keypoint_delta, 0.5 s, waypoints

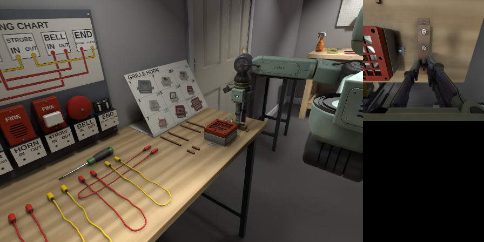R 238 401 818, 0 100 0, 66 0 75, 17. Base. Camera 449, -3 44 90, 100 6 0

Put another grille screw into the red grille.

R500500500511500513489500488
